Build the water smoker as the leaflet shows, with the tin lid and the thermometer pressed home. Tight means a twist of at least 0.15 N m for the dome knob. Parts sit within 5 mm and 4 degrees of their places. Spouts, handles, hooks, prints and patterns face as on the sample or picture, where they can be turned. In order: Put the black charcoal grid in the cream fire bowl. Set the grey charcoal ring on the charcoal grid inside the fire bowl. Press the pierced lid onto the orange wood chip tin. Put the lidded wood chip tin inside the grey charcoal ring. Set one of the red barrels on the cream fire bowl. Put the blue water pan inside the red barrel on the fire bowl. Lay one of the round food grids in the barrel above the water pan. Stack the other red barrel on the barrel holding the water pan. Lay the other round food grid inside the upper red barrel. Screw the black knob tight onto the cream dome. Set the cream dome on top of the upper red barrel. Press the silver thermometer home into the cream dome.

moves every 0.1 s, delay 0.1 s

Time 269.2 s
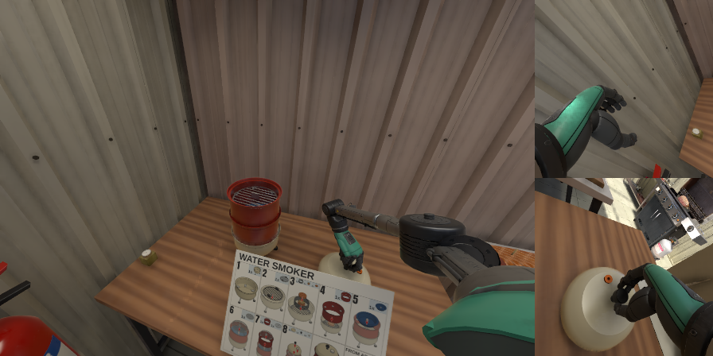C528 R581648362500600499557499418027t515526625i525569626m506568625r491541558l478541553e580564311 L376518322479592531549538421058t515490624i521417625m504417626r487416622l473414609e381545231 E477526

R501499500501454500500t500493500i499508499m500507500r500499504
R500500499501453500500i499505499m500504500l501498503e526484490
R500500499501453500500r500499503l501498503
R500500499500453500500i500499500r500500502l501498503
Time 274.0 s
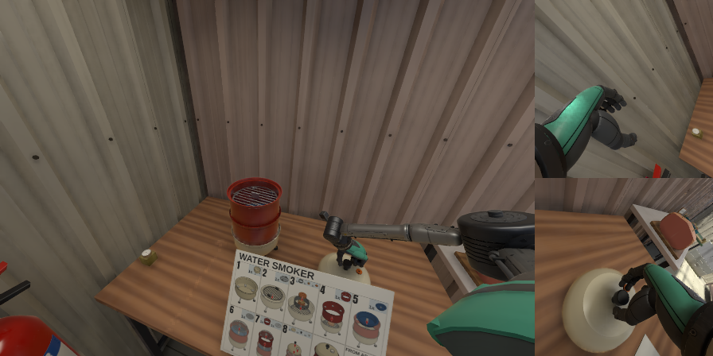C528 R581648362501600499597500526041t515519624i524574625m506575625r490541564l479539557e599554302 L376518322479592531549538421058t515490624i521417625m504417626r487416622l473414609e381544231 E477526

R501500499501454501500r500500502
R501500499501454500500l500501501
R500500500501453500500t500502500i500498500m500498500
R501500500500453501500t500504500
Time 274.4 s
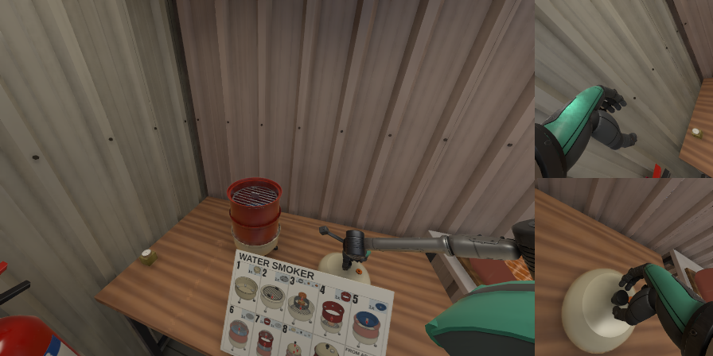C528 R580648361501600499557500582041t515519624i524574625m506575625r490541566l479539559e610549292 L376518322479592532549538421058t515490624i521417625m504417626r487416622l473414609e381544231 E477526

R501500500500455501500t501513498i499494499m500494499r500500498l500500498
R502499500501464501500t500502500i500499500m500499500r500499500l500499500
R502499501501474501500t500510498i499494499m500495499r500500498l500500499
R502499502500486501500t499495501i500502501m500501501r500500501l500500501
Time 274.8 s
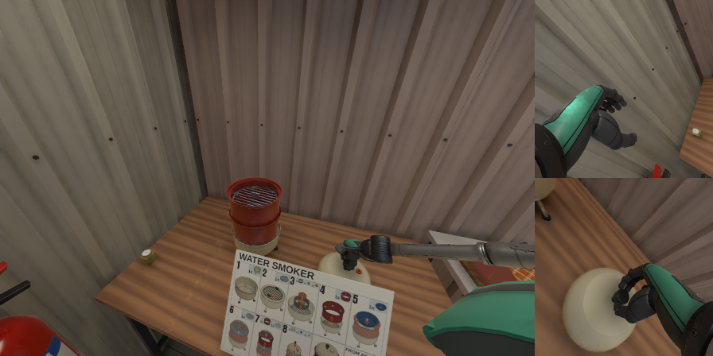C528 R580648360501600499499501600030t516526624i524570625m506571625r490540565l479539559e615544284 L376518322479592532549538421058t515490624i521417625m504417626r487416622l473414609e381544231 E477526

hold
Rt499493501
Rt500497500
R500500500500502500500t500504500i500496500m500497500
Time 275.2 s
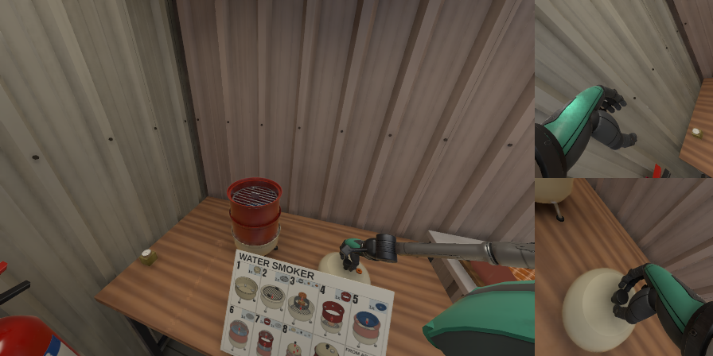C528 R581648361500600499491501600035t515521624i523572626m506571625r490541566l479539559e616544283 L376518322479592531549538421058t515490624i521417625m504417626r487416622l473414609e381544231 E477526

R500500500500508500500t500506500i500494500m500495500
R500500499500516500500i500494500m500495500
R500500499500530500500t500505500i500496500m500496500
R500500500500542500500t501507499i500496499m500497499r500500499
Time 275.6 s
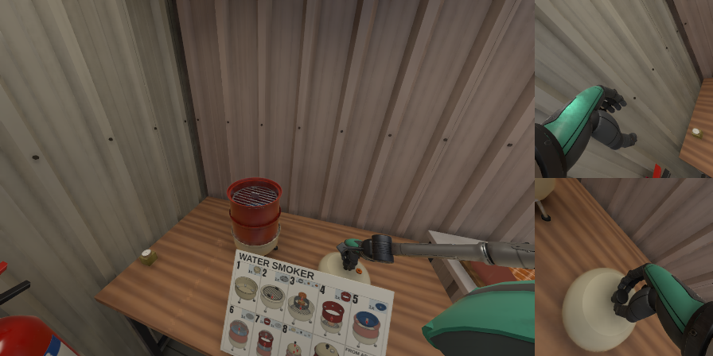C528 R581648361500600499509501600026t515526625i524567626m506567626r490541566l479539559e616544283 L376518322478592532549538422058t515490624i521417625m504417626r487416622l473414609e381544231 E477526

R499500500500548499500t502517495i499491497m500493497r500500497l500500498e485510522
R499501500499549499500t504524492i498488496m500489495l501500497
R500500500499549499500t503520493i498490496m500491496r500500497
R500500500499549499500t504520494i498488497m500490497r500500497l501501497
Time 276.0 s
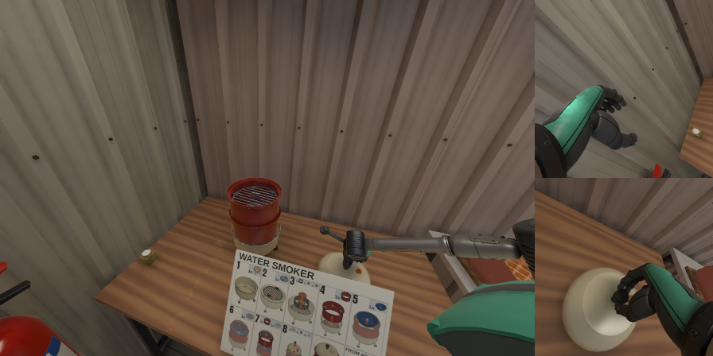C528 R581648361500600499572500570022t514528624i524566625m506566625r491541563l479539557e610548292 L376518322478592532549538422058t515490624i521417625m504417626r487416622l473414609e381544231 E477526

R500500500499550499500
R499500500499550500500t503522493m499489496r499500497l500500498
R499500500499549500500t503520494m499491496r499500497l500500498e471511522
R499500500499549500500t503517495i498490497m500492497l500500498
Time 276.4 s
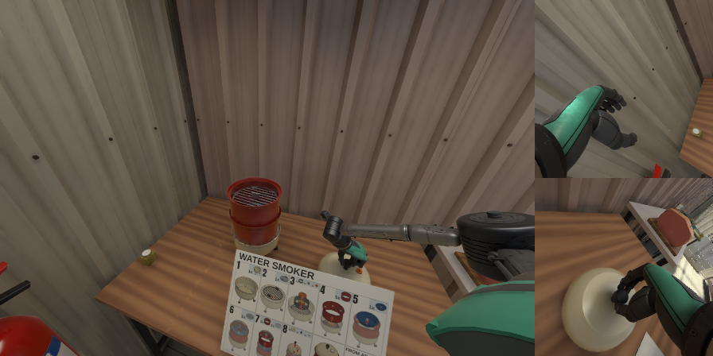C528 R581648362500600500600500504022t514528624i524565626m506565625r490540560l479540555e599555302 L376518322478592532549538422058t515490624i521417625m504417626r487416622l473414609e381544231 E477526

R499500500498549500500t503515496i499492498m500494498r500501497l500501498
R499500500499549500500t503513497l500501498
R499500500499548500500t502512497i499493498m500495498
R500500500499546501500t501509498i499495499m500496499
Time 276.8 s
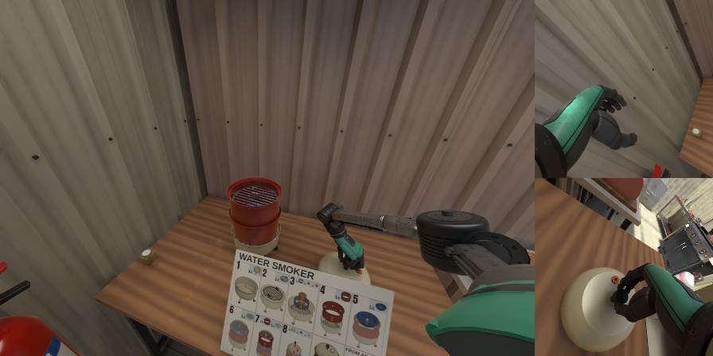C528 R581648362501600499576499435023t515527624i524566626m506565625r490541557l478541552e587560309 L376518322478592532549538422058t515490624i521417625m504417626r487416622l473414609e381544231 E477526

R500500500499538501500t500503499i499498499m500499499
R500500500500526500500t500499500i500501500m500501500r500500501l500500501
R500500500500506500500t500499500i500501500m500501500
R501499500500487500500t500498500i500502500m500502500
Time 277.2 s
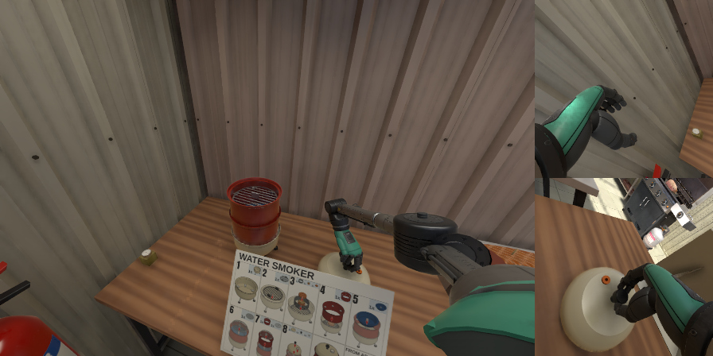C528 R581648362500600499537499407026t515526624i524567626m506566625r490541557l478541552e578564312 L376518322478592531549538421058t515490624i521417625m504417626r487416622l473414609e381544231 E477526

R501499500501470500500t500498500i500502500m500502500
R501500500501458500500t500495500i500506500m500506500r500499501l500499501
R501500500501452500500t500494500i500507500m500507500r500500503l501498503
R500500499501451500500r500500504
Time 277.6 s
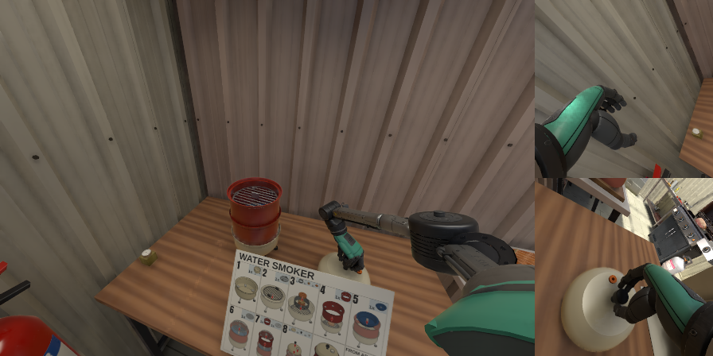C528 R581648362500600499582499443036t515521624i524573626m506572625r490540559l478540554e587560309 L376518322479592531549538421058t515490624i521417625m504417626r487416622l473414609e381544231 E477526

R500500499501451500500i499502500r500500503l501498503
R500499499501452500500r500500502l500500502
R500499500501452500500r500500502l500500502
R500500500500452500500r500500502
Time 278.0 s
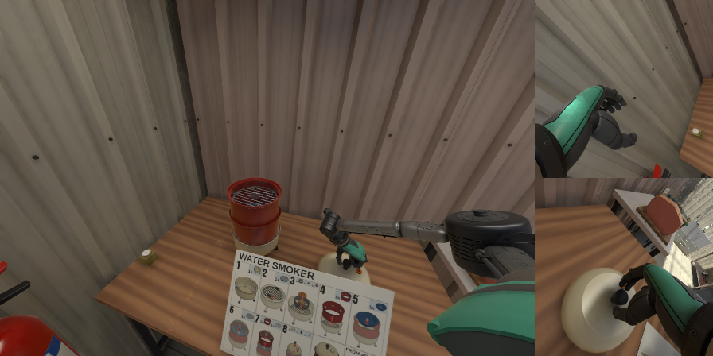C528 R581648362501600499600499504041t515519624i524575626m506575625r490541562l479538557e596556304 L376518322479592532549538421058t515490624i521417625m504417626r487416622l473414609e381544231 E477526

R500500500500452500500r500500502l501500502
R500500500501452501500r500500502
R500500499501451501500r500500502
R501499500501451501500t500503500i500497500m500497500l500501501
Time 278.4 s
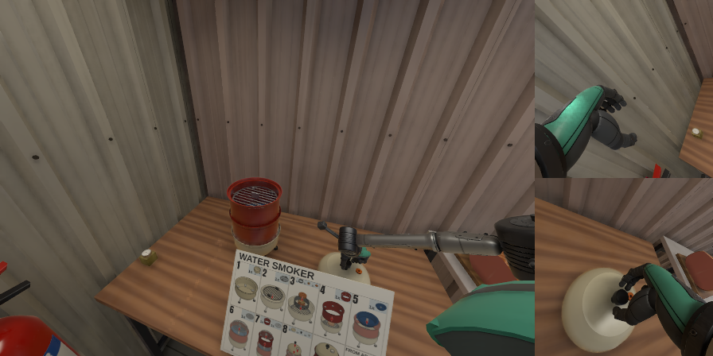C528 R580648361501600499572500570041t515519624i523575626m506575625r490541565l479538559e607550295 L376518322479592532549538421058t515490624i521417625m504417626r487416622l473414609e381544231 E477526

R501500500500452501500t501507499i500496499m500497499
R501500500500454501500t500502500i500498500m500498500
R501499501501462501500t500507499i500496499m500497499
R502499501501473501500t500498500i500501500m500500501
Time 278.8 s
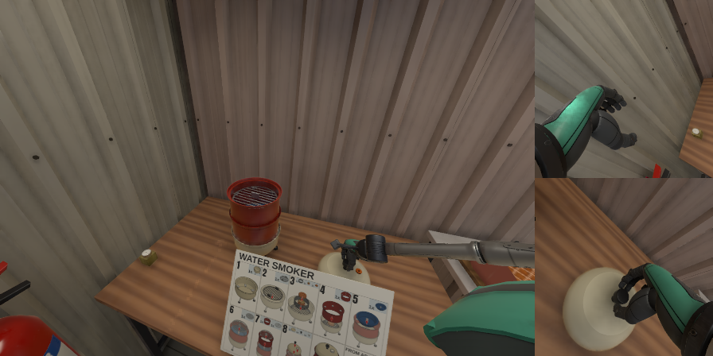C528 R580648361501600498509502600034t515523624i523572625m506572625r490541566l479539559e615545285 L376518322479592532549538421058t515490624i521417625m504417626r487416622l473414609e381545231 E477526

R502499501501486500500i500501500
hold
Rt500499501
R500500500
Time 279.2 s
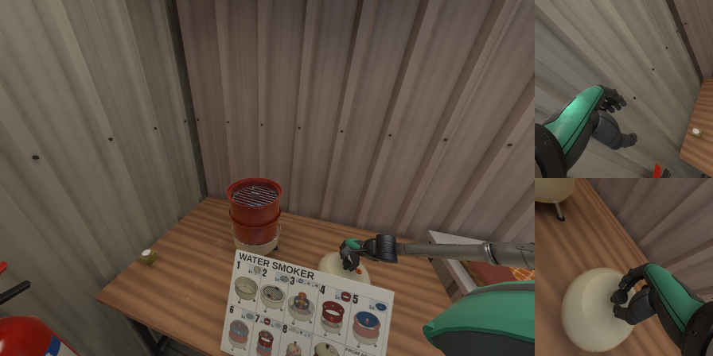C528 R581648361501600500491501600036t515522624i523572625m506572626r490541566l479539559e616544283 L376518322479592532549538421058t515490624i521417625m504417626r487416622l473414609e381544231 E477526

Rm500500499
R500500500500502501500t500503500i500498500m500496499
R499500500499508500500t500506500i500495500m500494500
R499501499499516500500m500495500
R499501499500530500500t500505500i500495500m500496500
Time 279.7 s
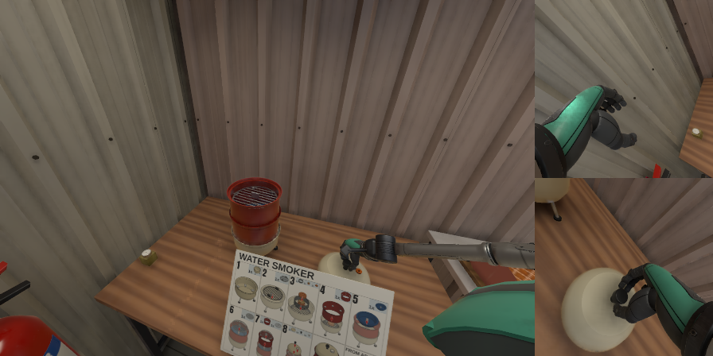C528 R580648361501600499499501600028t515525625i523569625m506568625r490541566l479539559e615544283 L376518322478592532549538422058t515490624i521417625m504417626r487416622l473414609e381544231 E477526

R499500500500543500500t500505499i500498500m500498499
R499500500500548499500t502515495i499494498m500493497r500500498l500500498e484510523
R500500500499549499500t504525491i499489496m500488495r500500497
R500499500499549499500l501500497
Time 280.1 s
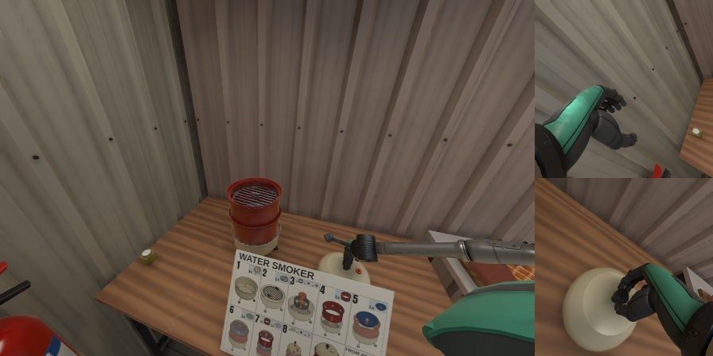C528 R580648361500600499550501587024t514528624i524567625m506567625r490541565l479539559e612547289 L376518322478592532549538422058t515490624i521417625m504417626r487416622l473414609e381545231 E477526

R500499500499549499500t504524491i498488496m499488495r500500497
R499499500499549499500t504525491m499487495r500500497l501501498
R499499500499550500500t504524491l500500498
R499499500499550500500r500500497l500500498
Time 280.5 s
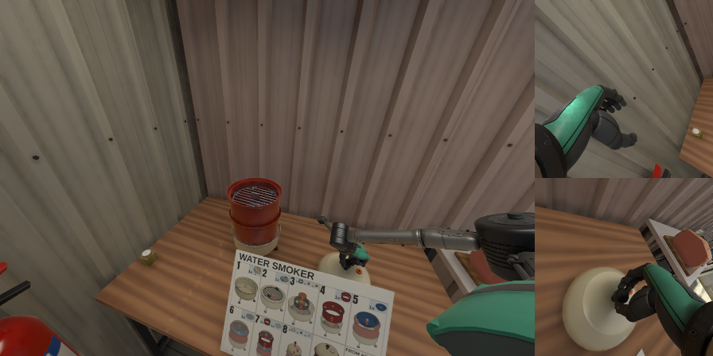C528 R580649361500600499595500531022t515529624i524567625m506566625r490540562l479540556e602553299 L376518322478592531549538421058t515490624i521417625m504417626r487416622l473414609e381545231 E477526

R499499500499549500500t503522492m500489496l500500498e472510519
R500499499499548500500i499489497r500501497l500501498
R500499500499548500500t503521493l500501498
R500499500499549500500t503520493m499490496l500501498
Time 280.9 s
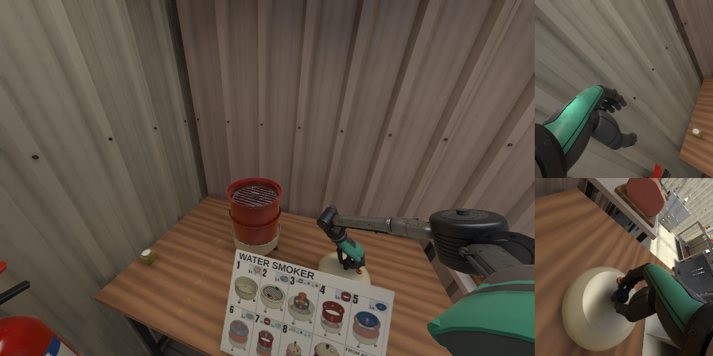C528 R581648362500600500591500459022t515529624i524567625m506566625r491541559l479540553e590558307 L376518322478592531549538422058t515490624i521417625m504417626r487416622l473414609e381544231 E477526

R500499500499547500500t502515495i498492498m499492497
R500499500499537500500t500505499i499497499m500497499l500500501
R500499500499525500500t500499500i500501500m501500500r500500501
R500499500500506500500t500499500m501501500
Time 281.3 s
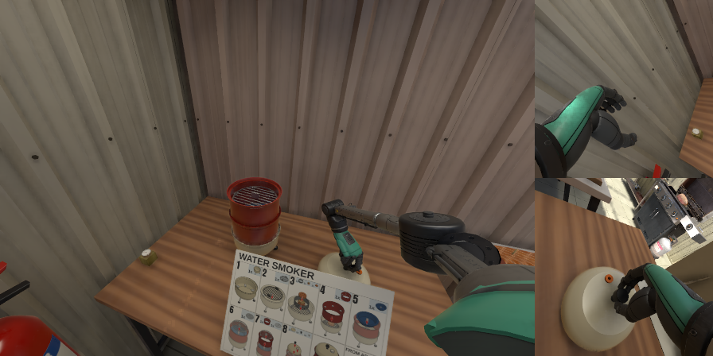C528 R581648362500600499546499411023t515528624i524567625m506566625r491541557l478541552e579563311 L376517322478592531549538421058t515490624i521417625m504417626r487416622l473414609e381544231 E477526

R501499500501488500500t500499500i500502500m500502500
R501499500501470500500t500498500i500502500m500502500
R501499500501457500500t500493500i500506500m500506500r500499501l500499501
R501500499501452500500t500492500m500506500r500500502l501498503
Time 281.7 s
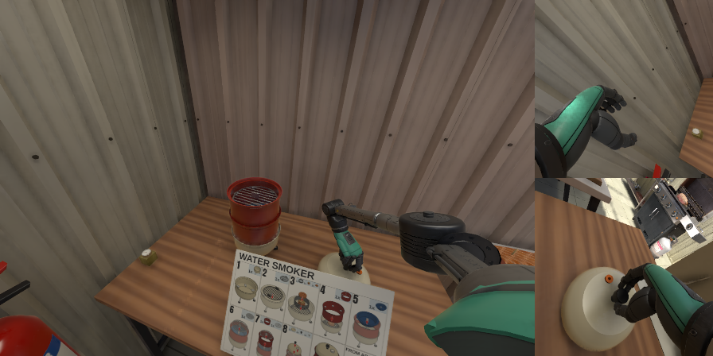C528 R581648362500600499557499418028t515526624i524569625m507569625r491541558l478541553e581562311 L376518322479592532549538421058t515490624i521417625m504417626r487416622l473414609e381544231 E477526

R500500499501451500500t500494500i500503500r500500502
R500500500501452500500t500498500r499501504l501499503
R500499500501452500500r499500504l500500502
R500500499500452500500l500500502
